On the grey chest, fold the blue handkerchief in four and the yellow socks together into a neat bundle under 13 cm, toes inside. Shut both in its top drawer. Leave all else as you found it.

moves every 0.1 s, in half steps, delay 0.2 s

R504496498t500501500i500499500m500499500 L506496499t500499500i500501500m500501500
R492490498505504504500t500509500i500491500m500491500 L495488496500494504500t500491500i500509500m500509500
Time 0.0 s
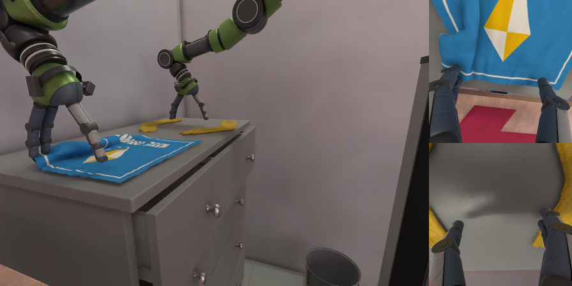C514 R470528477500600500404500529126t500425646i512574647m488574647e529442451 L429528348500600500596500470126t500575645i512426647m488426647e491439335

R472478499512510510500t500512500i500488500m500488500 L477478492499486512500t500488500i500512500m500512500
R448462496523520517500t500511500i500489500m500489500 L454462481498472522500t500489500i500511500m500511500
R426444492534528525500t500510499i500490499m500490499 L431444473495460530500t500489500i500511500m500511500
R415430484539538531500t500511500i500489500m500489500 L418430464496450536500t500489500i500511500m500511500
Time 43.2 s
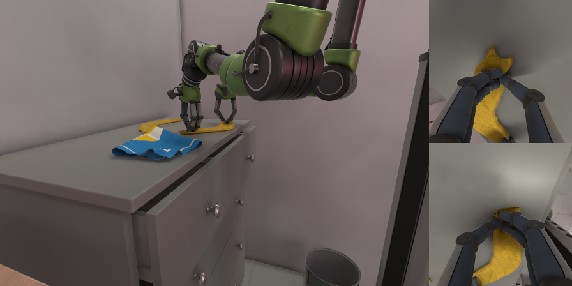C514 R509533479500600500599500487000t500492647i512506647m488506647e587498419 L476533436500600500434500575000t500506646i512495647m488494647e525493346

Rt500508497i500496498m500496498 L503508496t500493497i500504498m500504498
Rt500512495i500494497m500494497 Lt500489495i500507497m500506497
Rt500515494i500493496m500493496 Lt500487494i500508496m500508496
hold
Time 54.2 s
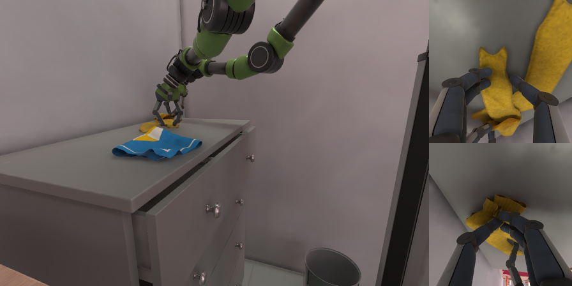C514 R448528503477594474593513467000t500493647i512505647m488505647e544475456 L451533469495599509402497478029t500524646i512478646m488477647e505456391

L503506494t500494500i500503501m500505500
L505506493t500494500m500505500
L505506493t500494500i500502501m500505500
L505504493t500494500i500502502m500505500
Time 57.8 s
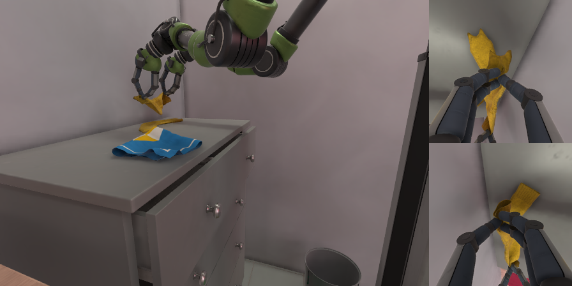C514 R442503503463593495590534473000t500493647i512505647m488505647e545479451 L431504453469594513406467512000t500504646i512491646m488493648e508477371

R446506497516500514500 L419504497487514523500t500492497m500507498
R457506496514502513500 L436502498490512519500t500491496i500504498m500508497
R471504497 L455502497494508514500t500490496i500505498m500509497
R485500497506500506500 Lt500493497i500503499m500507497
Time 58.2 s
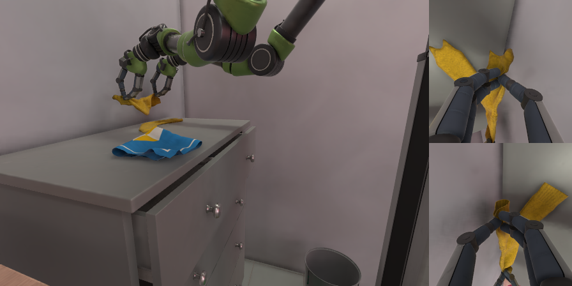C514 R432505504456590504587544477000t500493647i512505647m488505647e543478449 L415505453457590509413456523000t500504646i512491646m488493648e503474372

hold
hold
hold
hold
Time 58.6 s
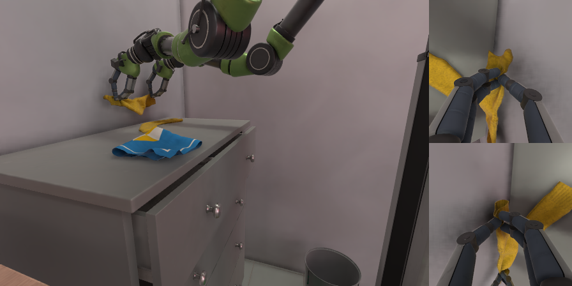C514 R428506504452587508585548479000t500493647i512505647m488505647e542478448 L409506453452587508417452528000t500504647i512491646m488493648e501473372

L501498497
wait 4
R503500496 L504500498503500510500
R501502497501500502500 L504504498507500521500
R501506497 L504510500513500538500
R503508496500500504500 L504512500517500550500
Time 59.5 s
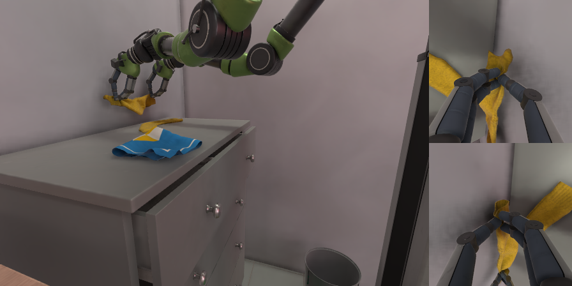C514 R428506504452587508585549479000t500493647i512505647m488505647e542478448 L409505453451587508417451527000t500504647i512491646m488493648e501473372

R503510496501500506500 L507514501519502558500
R504512498501502506500 L510518502521502561500t500492497i500504499m500508497
R505516497501502506500 L513524502519502558500t500491496i500505498
R508522498501502506500 L517532502518502551500t500492497
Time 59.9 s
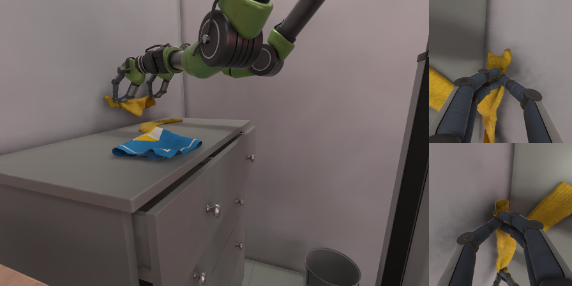C514 R428507503450586508584550479000t500493647i512505647m488505647e542479448 L409507453431571515432430522000t500504647i512491646m488493648e507479368

R514530497501502506500 L525540500514502540500t500493497i500504499m500507497
R519538497499502507500 L535548497512502527500i500503499
R527540495498504505500 L545550492
R531538495498504505500 L553548488504500503500
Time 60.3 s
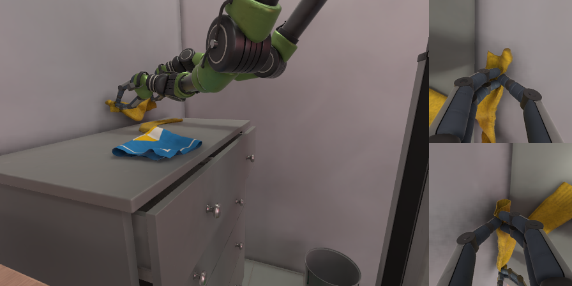C514 R429511504447584509582554479000t500493647i512505647m488505647e545480447 L411512454413546521457411514000t500504647i512491647m488493648e510480367

R536534492499504503500 L560546484500498496500
R538532491498504501500 L560540482498496492500
R541532492497504499500 L563538482498496488500
R541532492497504499500 L561534483496498484500
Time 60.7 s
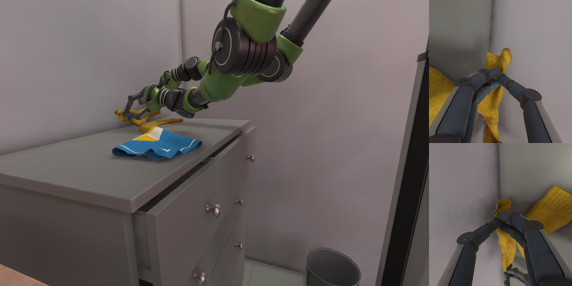C514 R433518503445583509580556476000t500493647i512505647m488505647e550484444 L419521453411541522461409512000t500504647i512491647m488493648e513482367

R542532494496504497500 L560528484495498482500
R543532491497504495500 L556520486495498482500
R543530491496504493500 L554514487495498482500
R540528490496504493500 L550512487498498483500
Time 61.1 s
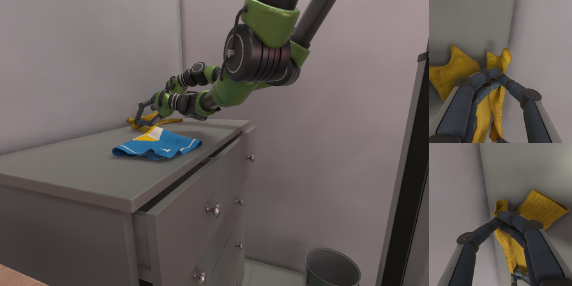C514 R440523502445583509579555474000t500493647i512505647m488505647e555487442 L429527450415548520454412513000t500504647i512491647m488493648e518486362

R532522492498502492500 L542508489497498486500
R523518492 L533506489497498490500
R513508495 L520502494499500494500
R507504496
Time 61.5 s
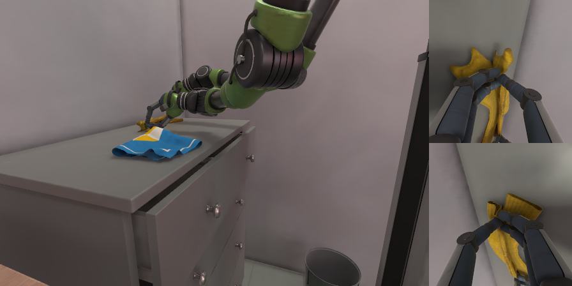C514 R447529501449586509581551471000t500493647i512505647m488505647e559490440 L438530448419557518445418514000t500504647i512491647m488493648e523488358

hold
hold
hold
R504490498499502503500 L503490496502498504500
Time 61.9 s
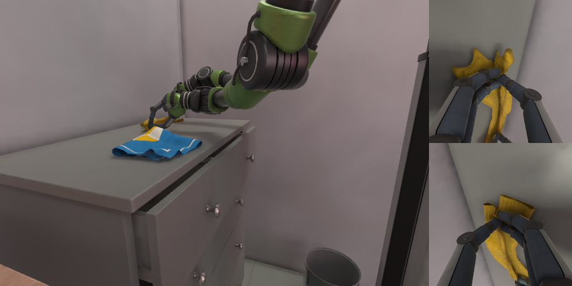C514 R448530501450586509582550471000t500493647i512505647m488505647e560490439 L440531448421559517443419515000t500504647i512491647m488493648e524489357

R507480496498504505500 L507480496504494507500
R512476498498506510500 L517474498506490511500
R520476496498508513500 L526474498507484512500
R528486497498510513500 L536486499506480511500
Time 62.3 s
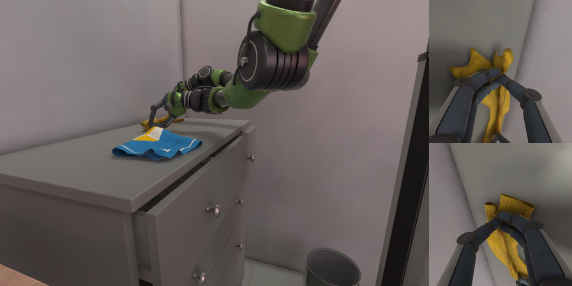C514 R449528501449586509580551469000t500493647i512505647m488505647e561490439 L441529448419557517444418513000t500504647i512491647m488493648e524489357

R532498497498510513500 L543498500506480506500
R534512496497508511500 L543510500506482499500
R531520495496508509500 L542518498505486493500
R525520496497506506500 L533518498503490489500
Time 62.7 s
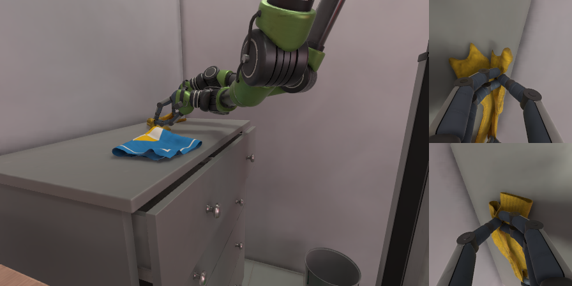C514 R453527501443582510575556464000t500493647i512505647m488505647e565493436 L447527448415552510448415504000t500504647i512491647m488493648e525487362

R518516495 L525516496501494488500
R512508496499504503500 L513510495
hold
R503500496
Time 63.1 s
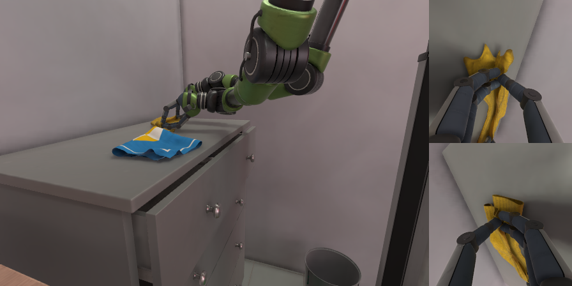C514 R457530501441580510571558461000t500493647i512505647m488505647e570494433 L452530448418556506443418500000t500504647i512491647m488493648e527486365

hold
hold
R496488500501498497500 L497490499501500502500
R489478501 L492478502
R481462503502498495500 L484462504501500506500
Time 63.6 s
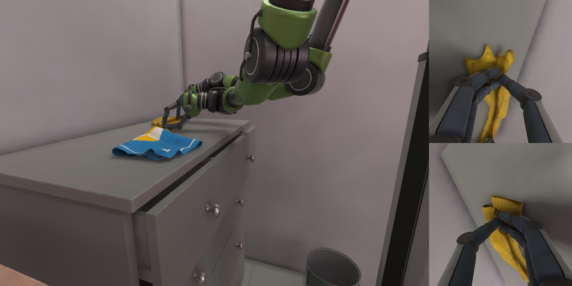C514 R457531500441580511571558460000t500493647i512505647m488505647e570495433 L452531448418557506443418500000t500504647i512491647m488493648e527486365

R475450504501498493500 L477450508502500508500
R467438506502496490500 L469444510503500510500
R463434506501496488500 L464438512503502510500
R461432507501496488500 L460436514504502512500
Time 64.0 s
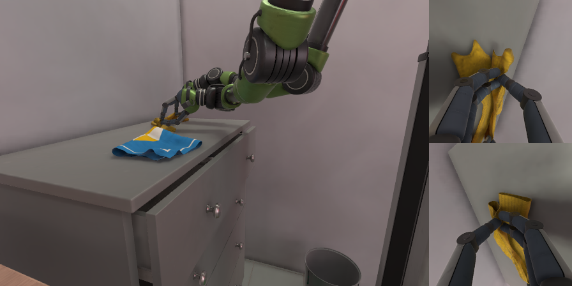C514 R455526501443581511573557461000t500493647i512505647m488505647e567494434 L450526449417555506445417499000t500504647i512491647m488493648e526486365

R463434506501496488500 L463436515504502512500
R471442504500496491500 L469442514503500510500
R479452502501498493500 L478454509502500508500
R488470499500498496500 L488470504
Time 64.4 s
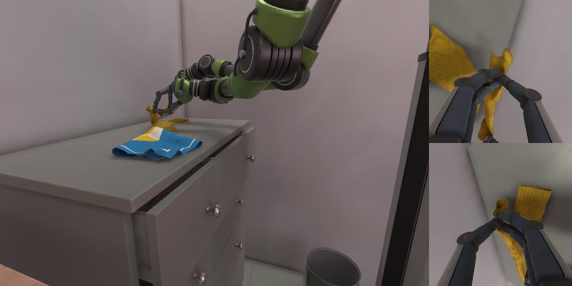C514 R448515503448585510577552463000t500493647i512505647m488505647e560490439 L444515452414550508450414498000t500504647i512491647m488493648e524485366

hold
hold
hold
L501498497
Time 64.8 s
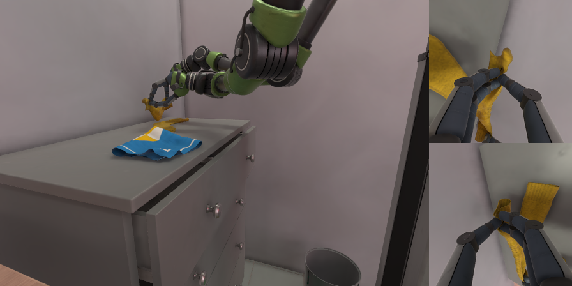C514 R446509504451587509579549464000t500493647i512505647m488505647e556488442 L441510454412547508453412498000t500504647i512491647m488493648e523484368

hold
hold
R499506498501500502500 L499506498501500502500
R498516501501500506500 L499518498
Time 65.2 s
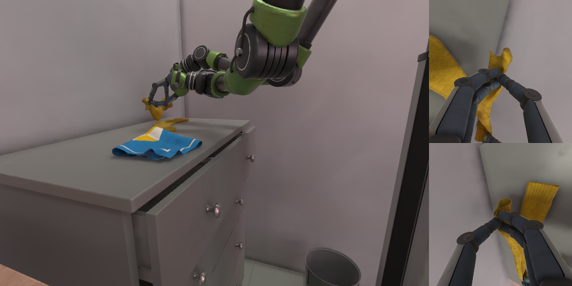C514 R446509503451587509580549464000t500493647i512505647m488505647e555488442 L441510454412547508453412498000t500504647i512491647m488493648e523484368

R503530501501502511500 L504532498500500504500
R512540501501502515500 L509540495501500506500
R527544495502502517500 L525542491
R543540491502502517500 L540540486
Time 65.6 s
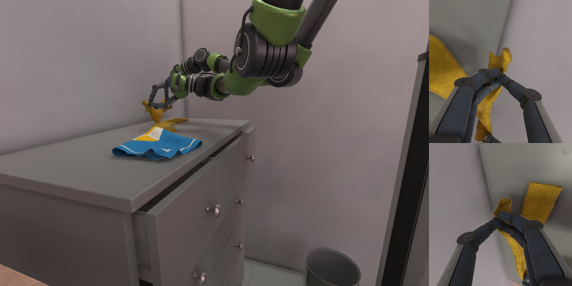C514 R445512504448585509578551464000t500493647i512505647m488505647e556488442 L440512454412546508454411497000t500504647i512491647m488493648e523483369

R552538486499502514500 L550538483500498500500
R552538484498502513500 L552538479498498496500
R549538485498502510500 L551536480499498494500
R545538487498502508500 L547536482500498491500
